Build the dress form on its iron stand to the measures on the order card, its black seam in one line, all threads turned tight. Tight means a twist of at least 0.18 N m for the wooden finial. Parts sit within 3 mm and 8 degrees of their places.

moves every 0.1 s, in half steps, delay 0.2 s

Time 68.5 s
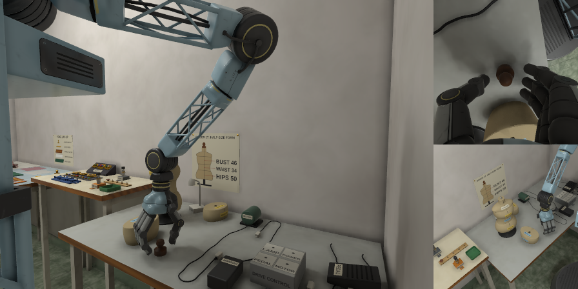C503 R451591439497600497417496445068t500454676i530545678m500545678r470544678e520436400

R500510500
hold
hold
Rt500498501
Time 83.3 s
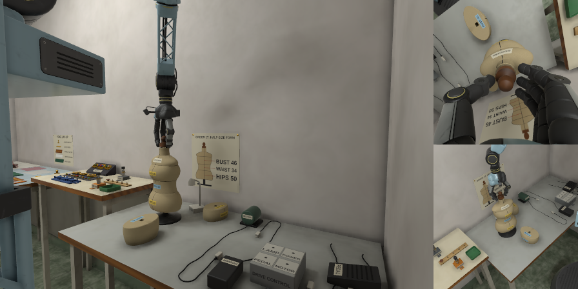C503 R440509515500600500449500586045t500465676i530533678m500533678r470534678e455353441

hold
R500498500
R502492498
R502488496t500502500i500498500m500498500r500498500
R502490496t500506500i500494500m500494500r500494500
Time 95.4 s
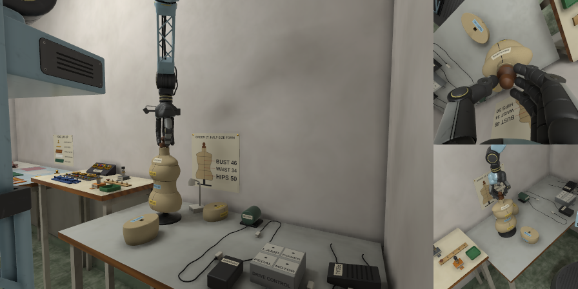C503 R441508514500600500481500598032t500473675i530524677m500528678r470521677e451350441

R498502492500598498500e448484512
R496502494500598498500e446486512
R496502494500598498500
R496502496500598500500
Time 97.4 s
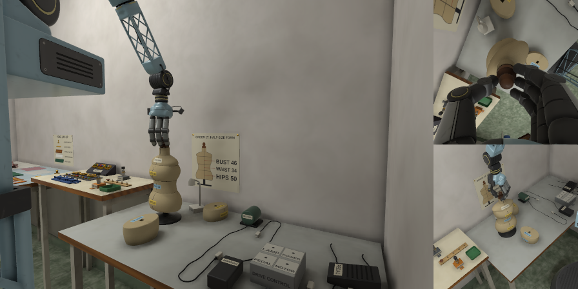C503 R435508514500600500492500400032t500473675i530523677m500528678r470521677e399349452

hold
hold
R504502496500502498500t500507498i500498499m500494499
R506502496500504500500t500502500i500499500m500498500
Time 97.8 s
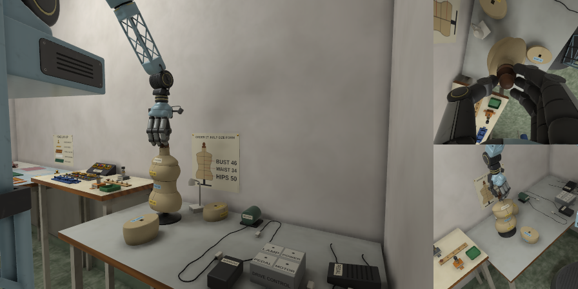C503 R435508515500600500478500402032t500473675i530523677m500528678r470521677e396350453

R504502496498506500500t500499500i500501500m500501500
R504502496498502500500r500501500
R502502496500484500500t500500499i500501500m500501500r500502500
R502502494500462500500t500500499i500502500m500501500
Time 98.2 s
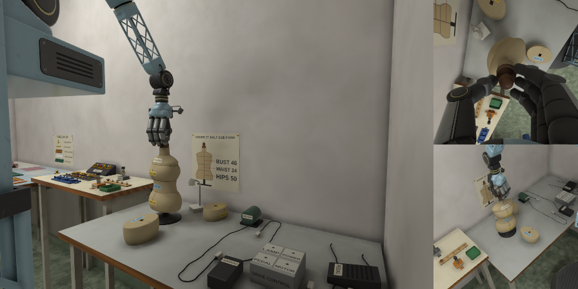C503 R436508515500600500476500403036t500470676i530524677m500529678r470521677e396350453

R502502492500442500500t500498500i500504500m500503500r500504500e534488492
R502500492498430500500t500494500i500508501m500507500r500510501e544486490
R502500492498418500500t500491500i500510501m500507500r500512501e548486490
R502500492500408502500t500491500e550488488
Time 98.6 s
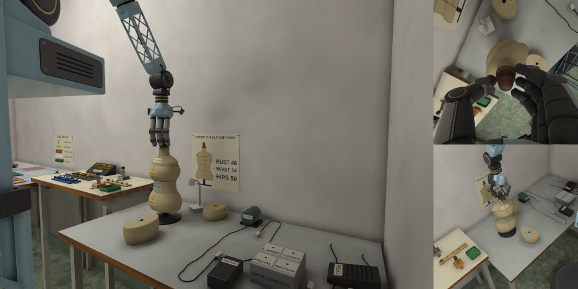C503 R436508514500600500507500400041t500468676i530527677m500532678r470525677e400349452

R502500492500404502500t500496500m500501500r500505501e552488488
R506500494500402502500t500500501i500502500
R506498496500402502500t500501500r500502500
R506500496500404502500i500501500r500501500
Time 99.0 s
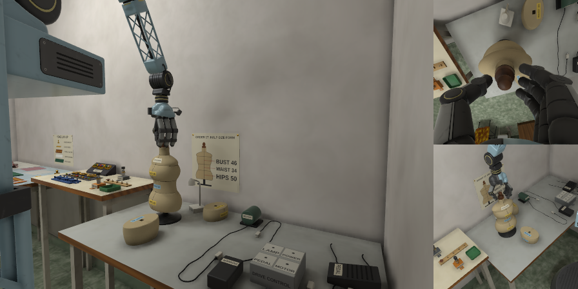C503 R437508512500600500569500427054t500460676i530535678m500537678r470535678e410346450

R508500496500404502500t500501500
R508500498500404502500
R508500500500404502500
R508500502500404502500
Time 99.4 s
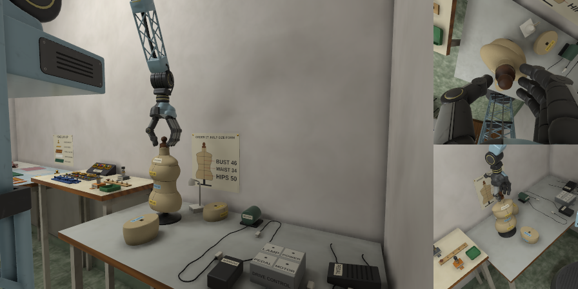C503 R438508511500600500600500491053t500461676i530536678m500537678r470536678e421345447

R506500502500404502500e558508488
R506500504500404500500
R506500506500404500500
R504500508500404502500
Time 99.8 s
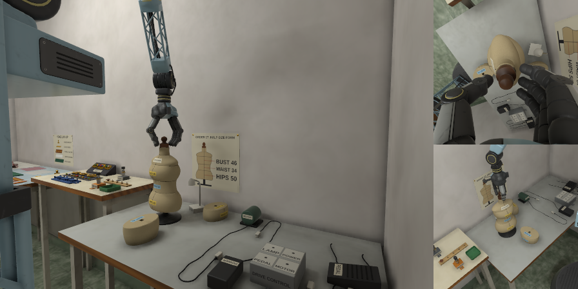C503 R440508512500600500580500559052t500461676i530536678m500537678r470536678e432346445

R504500508500404502500e560514488
R504500506500404502500e560516488
R500500508500404502500
R498500508500404502500
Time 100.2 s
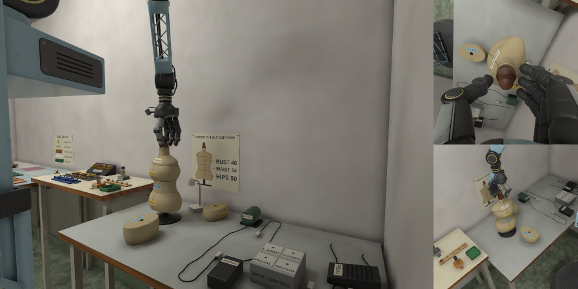C503 R441508513500600500512500599052t500461676i530536678m500537678r470536678e447349442

R496500508500404502500
R496500506500404502500
R496500506502404500500e548524490
R494500506502404500500
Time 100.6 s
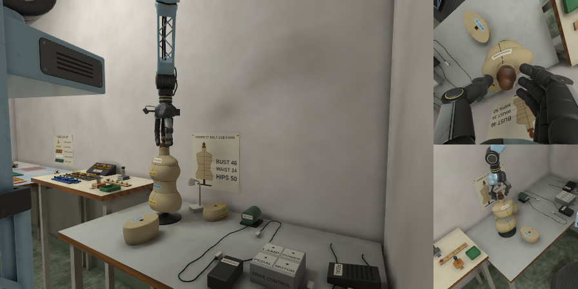C503 R440508515500600499451500587052t500461676i530536678m500537678r470536678e454352441

R494500504500404502500
R492500502500404502500
R492500502500404500500
R490500500500404500500
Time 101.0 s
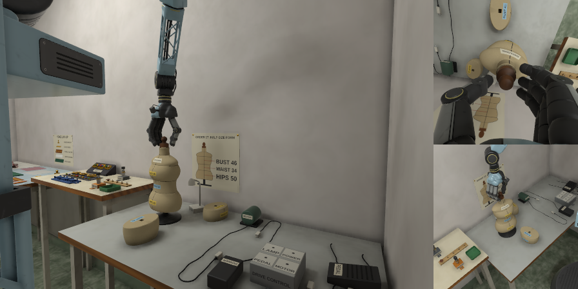C503 R439508516500600500403500525052t500461676i530536678m500537678r470536678e467359438

R492500498500406500500e544532490
R492500498500408502500t500501500i500499500m500498500r500499500
R496500496500408502500i500499500m500499500
R494500496500408502500
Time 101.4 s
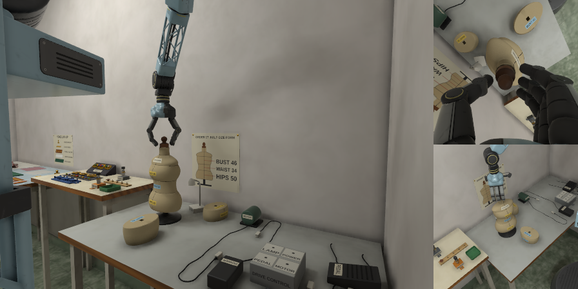C503 R437508516500600500410500456052t500461676i530536678m500536678r470536678e475365436

R494500494502408500500t500501500m500499500
R496502492502408500500e536530488
R496500492500410500500t500501500
R498500492500412502500t500506499i500497500m500497500r500497500
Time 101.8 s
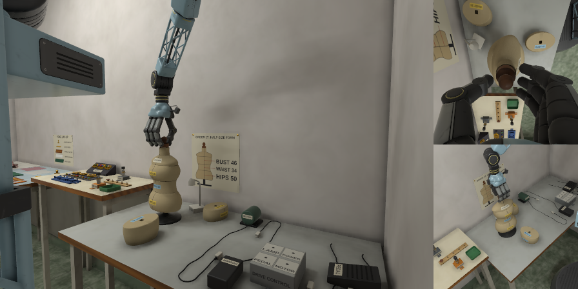C503 R436508515500600500459500409050t500462676i530535678m500535678r470536678e482371434

R500500494500414502500t500510498i500495499m500495499r500494499
R500500494500420500500t500501500i500499500m500499500r500499500e526526490
R502500494500432500500
R500500496500450500500t500496501
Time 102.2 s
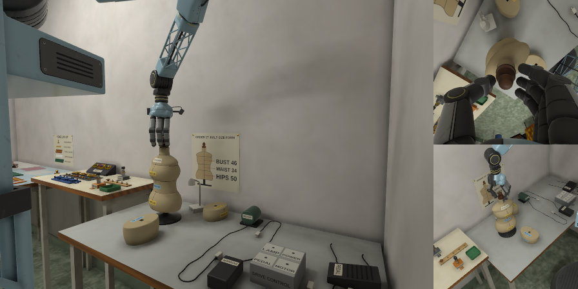C503 R436508513500600500514500401041t500468675i530532677m500532678r470532678e487375432

R500500498500468500500
hold
R500500500
hold
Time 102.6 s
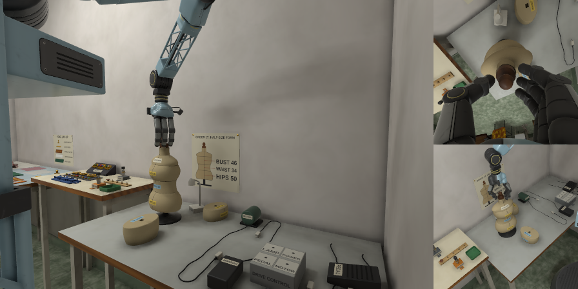C503 R436508513500600500546500411045t500465676i530533678m500533678r470534678e490379431

hold
Rt500503500i500497500m500497500r500497500
Rt500507500i500494500m500493500r500493500
Rt500510500i500491500m500490500r500490500
Rt500510500i500490500m500494500r500490500
Rt500502499i500501500m500499499r500501500
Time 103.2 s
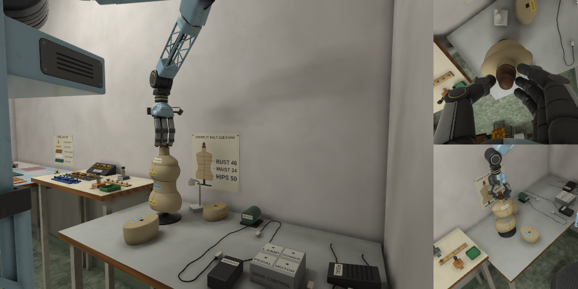C503 R436508513500600500546500411035t500469676i530528678m500528678r470528678e490379431

Rt500505497i500502499m500497498r500502499
Rt500509496i500500499m500494498r500500499
Rr500498499
R500500500500508500500t500511497i500496499m500492498r500496499
